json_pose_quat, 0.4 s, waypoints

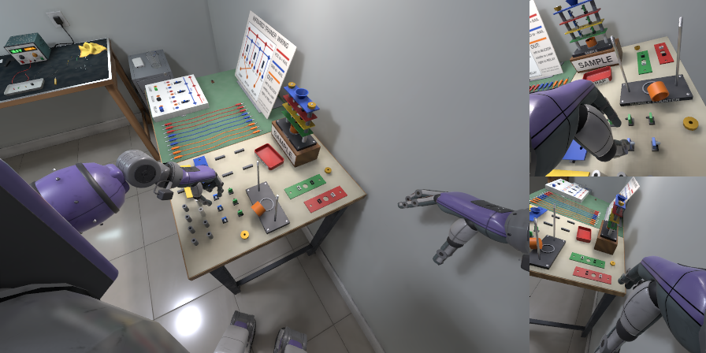R 328 -249 200, -7 16 -98, 91 42 0, 96, tips 15 -12 123, 21 106 124, 4 106 125, -13 107 122. L 338 245 77, -12 -23 -97, -90 44 1, 12, tips 15 -28 124, 15 -66 125, 7 -43 73, -10 -40 65. Base. Camera 93 19 605, 56 16 -82, 27 -96 0
{"right": {"position": [0.328, -0.249, 0.200], "rotation": [0.074, -0.535, -0.840, -0.046], "gripper": 0.096, "thumb": [0.015, -0.012, 0.123], "index": [0.021, 0.106, 0.124], "middle": [0.004, 0.106, 0.125], "ring": [-0.013, 0.107, 0.122]}, "left": {"position": [0.338, 0.245, 0.077], "rotation": [0.114, 0.525, -0.841, 0.066], "gripper": 0.012, "thumb": [0.015, -0.028, 0.124], "index": [0.015, -0.066, 0.125], "middle": [0.007, -0.043, 0.073], "ring": [-0.010, -0.040, 0.065]}, "base": [0.000, 0.000, 0.000]}

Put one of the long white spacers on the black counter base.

{"left": {"position": [0.340, 0.312, 0.052], "rotation": [0.184, 0.513, -0.831, 0.114], "gripper": 0.014, "thumb": [0.015, -0.026, 0.124], "index": [0.015, -0.067, 0.125], "middle": [0.007, -0.044, 0.073], "ring": [-0.010, -0.040, 0.066]}}
